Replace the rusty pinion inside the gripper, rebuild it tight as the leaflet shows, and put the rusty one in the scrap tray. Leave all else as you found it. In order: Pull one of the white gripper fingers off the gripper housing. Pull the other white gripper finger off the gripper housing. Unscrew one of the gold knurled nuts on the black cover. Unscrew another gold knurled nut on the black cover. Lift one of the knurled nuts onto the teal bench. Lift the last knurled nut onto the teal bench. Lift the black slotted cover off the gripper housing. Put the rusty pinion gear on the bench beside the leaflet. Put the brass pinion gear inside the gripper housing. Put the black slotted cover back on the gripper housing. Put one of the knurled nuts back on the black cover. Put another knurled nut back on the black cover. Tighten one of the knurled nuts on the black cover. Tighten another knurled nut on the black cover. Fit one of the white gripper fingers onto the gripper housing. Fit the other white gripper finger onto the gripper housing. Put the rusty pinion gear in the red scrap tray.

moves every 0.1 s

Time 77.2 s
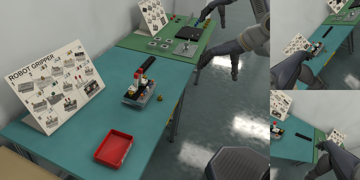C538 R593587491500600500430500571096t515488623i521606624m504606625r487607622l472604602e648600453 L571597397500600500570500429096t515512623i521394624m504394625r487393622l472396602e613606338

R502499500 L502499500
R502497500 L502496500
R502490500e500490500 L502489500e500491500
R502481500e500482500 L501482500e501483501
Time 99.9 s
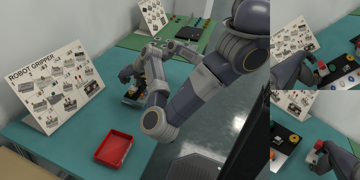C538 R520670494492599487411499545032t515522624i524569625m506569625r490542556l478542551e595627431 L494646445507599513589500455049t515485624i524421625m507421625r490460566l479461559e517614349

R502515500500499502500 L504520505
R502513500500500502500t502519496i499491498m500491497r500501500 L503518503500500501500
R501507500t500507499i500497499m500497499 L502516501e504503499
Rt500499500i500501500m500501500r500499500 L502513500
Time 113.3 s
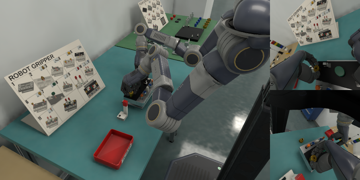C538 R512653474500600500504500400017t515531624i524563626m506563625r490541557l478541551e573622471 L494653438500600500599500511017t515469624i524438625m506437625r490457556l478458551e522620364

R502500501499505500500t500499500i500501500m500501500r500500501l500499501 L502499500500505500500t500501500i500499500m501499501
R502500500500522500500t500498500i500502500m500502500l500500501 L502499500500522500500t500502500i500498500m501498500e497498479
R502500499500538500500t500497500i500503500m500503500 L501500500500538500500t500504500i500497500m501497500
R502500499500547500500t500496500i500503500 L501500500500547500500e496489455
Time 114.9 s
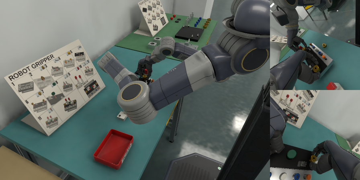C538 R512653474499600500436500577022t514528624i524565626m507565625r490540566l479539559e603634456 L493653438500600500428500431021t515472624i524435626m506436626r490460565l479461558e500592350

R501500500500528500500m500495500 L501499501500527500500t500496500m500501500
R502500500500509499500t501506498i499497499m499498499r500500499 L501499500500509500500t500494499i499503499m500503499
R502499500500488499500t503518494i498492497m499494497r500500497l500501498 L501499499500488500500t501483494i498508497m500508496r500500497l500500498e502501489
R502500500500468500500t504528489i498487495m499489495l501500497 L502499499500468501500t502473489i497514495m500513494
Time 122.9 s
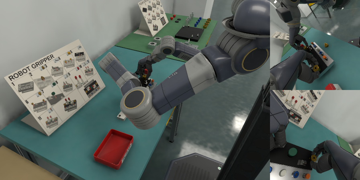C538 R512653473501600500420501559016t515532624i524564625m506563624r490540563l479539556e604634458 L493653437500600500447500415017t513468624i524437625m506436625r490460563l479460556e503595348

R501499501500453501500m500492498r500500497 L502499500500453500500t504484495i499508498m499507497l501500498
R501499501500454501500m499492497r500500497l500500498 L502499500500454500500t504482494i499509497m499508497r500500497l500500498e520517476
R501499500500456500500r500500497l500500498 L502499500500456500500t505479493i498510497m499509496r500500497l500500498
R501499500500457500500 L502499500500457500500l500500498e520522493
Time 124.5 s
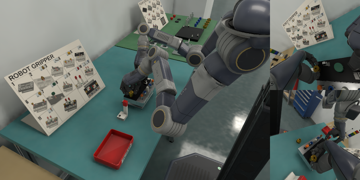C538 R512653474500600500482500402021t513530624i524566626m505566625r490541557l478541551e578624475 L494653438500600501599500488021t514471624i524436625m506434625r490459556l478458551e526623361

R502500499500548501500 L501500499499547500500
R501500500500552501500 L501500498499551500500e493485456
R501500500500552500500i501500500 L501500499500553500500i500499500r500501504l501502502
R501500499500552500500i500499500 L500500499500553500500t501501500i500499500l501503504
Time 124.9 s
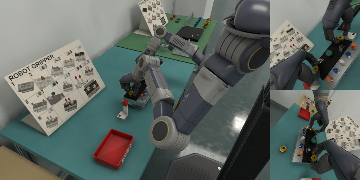C538 R512653474500600500418500443024t513528624i524567625m505567625r490541557l478541551e594632466 L494653438500600499563500422025t514473624i524434625m506433625r490459558l478459552e523617343

R501500499500549500500 L500500498500549499500r500501507l500501504
R501499500500546500500t501499500m500499500r500499502l500499502 L500500498500546499500l500501503
R501499500501544500500 L500500499500544499500r500500504
R501499499501544500500 L500499500500544499500l500500502
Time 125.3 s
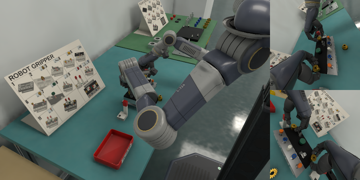C538 R512653474501600500400501509024t514527624i524567626m505566625r490540558l478540553e606634460 L494653437500600499498499400026t515474624i524433625m506433625r490460564l478461556e512602336

R501500499500545501500r500501501l500500501 L499499501501545499500r500500502l500500502
R501500500500547501500 L500499501501547499500
R501500500500548500500t501504501i500495500m501496501r500500507l501499506 L501498501500549500500t500496500i500505500m500505500l501501503
R500499500500545500500l501499506 L501498501500545500500e482486540
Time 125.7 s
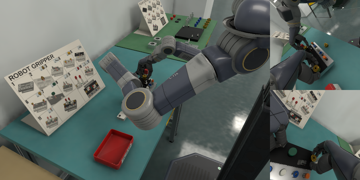C538 R512653473500600500430500572021t515528624i524565626m506564626r490540563l479539557e604634459 L493653437500600500433499426022t515472624i524435625m506435625r490460566l479461559e503597348

R500499500500537500500t501504500i500500499 L501499501501537500500
R501499500500521500500t501505499i499497499m500498499 L501499501501521500500t501500500i500501500m500501500
Rt502514496i499494498m500495497r500501498l500501498 Lt501492498i499505498m500503498r500499499l500499499
Rt503521492i499489497m499492495r500500497l501500497 Lt501483495i498509497m500507497r500500497l500500497
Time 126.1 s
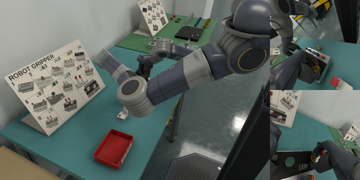C538 R512653473499600500451500587017t515530624i524563625m506562625r490541564l479539558e598633458 L493653438500600501416500446018t516471624i524437625m506438625r490460565l479461559e500593357

Rt503522492m499491496l501500497 Lt500485495i499507497m500506497l501500497
Rt503522492i498487496m499490496r500500497l501500498 Lt500485496i499508498m500506498r500500497l501500497
Rr500500497l500500498 Lr500500497l501499497
R501499500500499500500l500500498 L501499500499499500500r500500497
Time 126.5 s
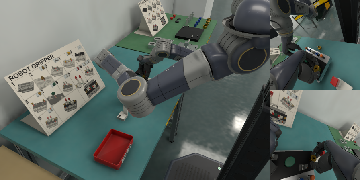C538 R512653473500600500451500587016t514531624i524562625m505561625r490540561l479539555e598633458 L493653438500600500416500445017t515470624i524438625m506438625r491460561l479460555e500593357

R501499500500497500500r500500497l500500498 L501499500499497500500r500500497l500500498
R501499500500485500500 L502500499500485500500r500500497l500500498e503503485
R501499500500468500500r500501497l500501498 L502500499500468501500
R502499500500457500500 L501499499500457501500
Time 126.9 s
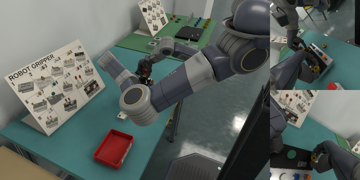C538 R512653474500600500425500566016t515531624i524563625m505561625r491541558l479540553e602634458 L493653438500600499439499421017t513470624i524438625m506437625r491460558l479460553e502595350

R502499500500453500500 L501500499500453500500t503483495i498508497m500508497r499499498l500499499e517510464
R502499500500453500500t502521493m500492497r499501499l500501499 L502500499500453500500t504481494i498509497m500509496e520514470
R502499500500454500500 L502500499500454500500t504479493i498510497m500510496l500499499e523521480
R502499500500455500500 L502500500500455500500t505480493r500498499l500499499
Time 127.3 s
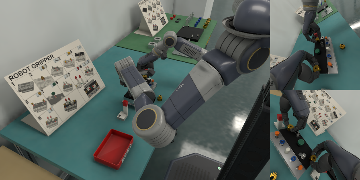C538 R512653474500600501400500502016t515531624i524563625m505562625r490542557l478541552e607635460 L494653438501600500505500400016t513469624i524438625m507437625r490459557l479459552e511602337

R502500500499455500500t502519494i498488496r500501499l500501499 L502500500500455500500m499511496
R502500500499454500500t501517494i498489496m501493497 L502500500500455501500i498511496
R502499500500452500500t501516495i498490497m501494497r500501499 L502500500499452501500
R502499500500449500500t502515495 L502499501499448500500
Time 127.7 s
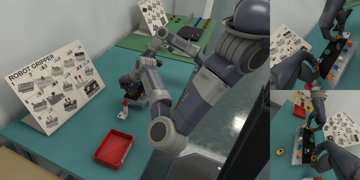C538 R512653474500600501423500436016t514531624i524563625m507563625r490543556l478542551e596633465 L494653438501600500569500428016t514469624i524438625m506438625r490458556l478459551e521615340

R502499500500447500500t503516495m500493497 L502499500500447500500
R502499500500447500500t503517494i498489496m499492497 L502500500499447501500i498509497m500509496r500499499e508517547
R502499501500452500500t503519494i498488496m499491497 L502500500499451501500
R502499501500458499500t503517494i498489497m500492497 L502499500499457500500t503483495i498508498m500507497
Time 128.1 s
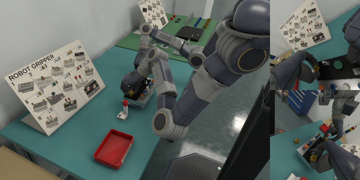C538 R512653474499600500489500401016t514531624i524563625m506562625r490543556l478542551e580625474 L494653438500600501600500495016t514469624i524438625m506438625r490457556l478459551e527623358

R502499500500474499500t501508498i499495499m500497499 L502499500499474500500t502492498i500504499m500503499
R502499501500494500500t500499500i500501500m501500500 L502499500498493500500t500501500i501500500m499500500r500501500
R503499500501515500500t500498500i500501500m500502500 L502499499499514500500t500502500i500498500m500499500e497498488
R503500500501534500500t500497500i500502500m500503500 L502500499499533500500t500503500i500497500m500497500
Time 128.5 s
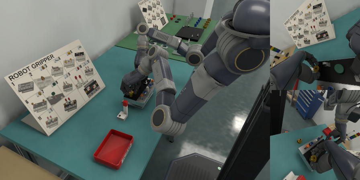C538 R512653474500600500488500401020t514529624i524565626m506565626r490543556l478542551e577623476 L494653438500600500600500494020t514472624i524436626m505436625r490458556l478459551e526623362

R502500500501546500500t500497500i500502500m500502499 L502500499499545500500i500497500e502496459
R501500500500552500500m500501499 L502500499500551500500t500502500m500498500
R501500500500553500500 L500500499500553500500t500501500e488480458
R501500500500553500500 L500500499500553500500
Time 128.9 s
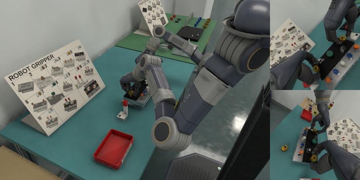C538 R512653474501600500421500438025t514527624i524567626m506567625r490543556l478542551e592631467 L494653438500600499567500426025t514474624i524434626m506434625r490458556l478459551e525619344

R501500500501551501500 L500500499500551499500m500499500r500500501l500500501
R501500500501548501500 L500500499500548499500t501500500i499499500r500502503l500501503
R501499499500546500500 L500499499500546500500r500501506l500501503
R501499499500544500500 L499499500501544500500m501500500r500501504
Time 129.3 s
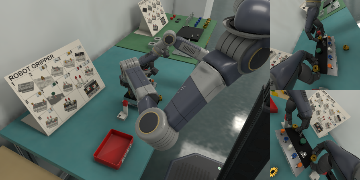C538 R512653474501600500400501506025t514527624i524567626m506567625r490543556l478542551e606634460 L494653437499600499501499400026t515474624i524433626m506433625r490459560l478460554e513604336

R501500499500544501500 L499499501500544499500l501502503
R501500499500547500500 L500499501500547499500r500500502l501502503
R500500500500549500500t501503500i500495499m500498500r500498510l501497509 L501498501501549499500t500497500i500504500m500504500r500500505l501501505
R500499500501546500500t501505500m500496500 L501498501501546499500t500496500i500505500m500505500l500500504
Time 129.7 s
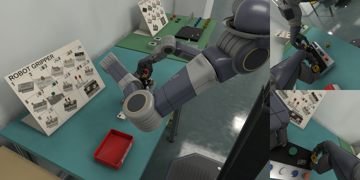C538 R512653473500600500428500569022t514528624i524565625m506566625r490541561l479540555e605634459 L493653437500600500436500423023t515472624i524435626m506434626r490460564l479461558e504597347

R501499500500539500500i500496500 L501499501500539500500t500496500m500505500e484485538
R501499500500522500500t501502500i499499500m500501500 L501499501500522500500t500498500i500502499m500502499
R501499500500503500500t502510497i498496499m500497499r500500499l500500499 L501499500500503500500t501490497i499506498m500504498r500500498l500499498
R502499500500481499500t503519494i498492497m500493497r500500497l500500497 L502499499500481501500t502481494i499510497m499508496r500500497l501500497
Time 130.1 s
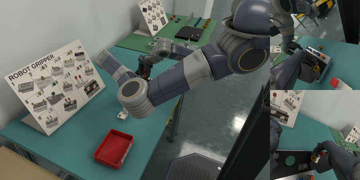C538 R512653473500600500444500583018t514530624i523564625m506564624r490541565l479539559e598633458 L493653438500600500421500439018t515470624i524437625m506437625r490459565l479461559e500594356

R502500500500464499500t503522492i498490496m499491496l501500497 L502499499500464501500t502479492i498512496m499509495l501500497
R502499501500455500500i499489496m499493497r500500497l501501497 L502499499500455500500t503479493i498512496m499511496r500500497l501499497e516511463
R502499501500451501500t502521493i499488496m500492497r500500497 L502500499500451500500i498512496r500500497l501500497e519513466
R501499501500451501500t501520493l500500498 L502499500500451500500l500500498e525522474
